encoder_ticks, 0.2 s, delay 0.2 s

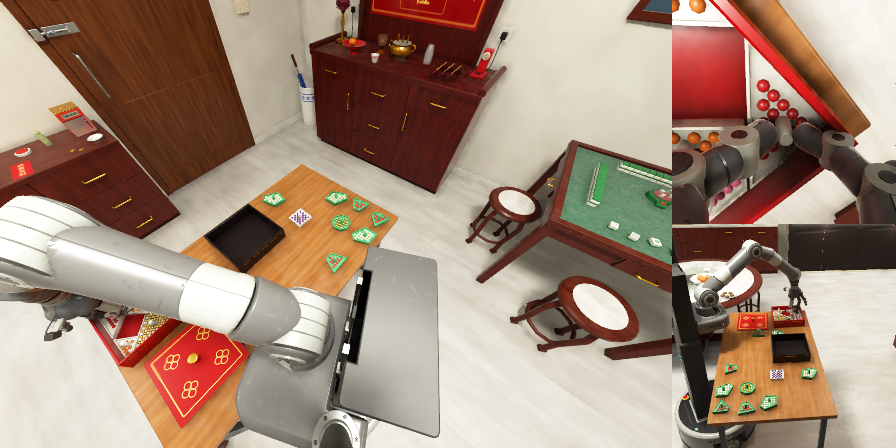R joints -5 50 2 81 -13 50 -29, 731 76 55, 11 3 -99, 92 38 11, 11, tips 0 -17 176, 30 94 177, 0 17 178, -30 94 177. Torso joints 751. Base. Head -76 53. Camera -42 85 812, 15 -58 -80, -97 -25 0
1993,2616,2067,2967,1897,2620,1713,11,0,-17,176,30,94,177,0,17,178,-30,94,177,751,0,0,2048,1187,2654

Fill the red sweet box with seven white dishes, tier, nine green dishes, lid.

1992,2614,2066,2966,1897,2623,1712,15,0,-21,176,30,94,177,0,17,178,-30,94,177,751,0,0,2048,1187,2654
